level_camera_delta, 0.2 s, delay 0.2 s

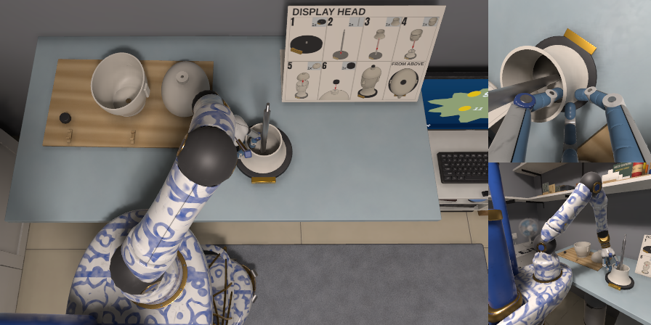R 2 1138 454, 34 94 -1, -94 34 -7, 19, tips 0 -20 147, 15 9 144, -12 8 144. Base. Camera 1213, 0 94 33, 100 0 0

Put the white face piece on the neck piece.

R496485500500500500506t500499500i502501502m495502502 B500500500
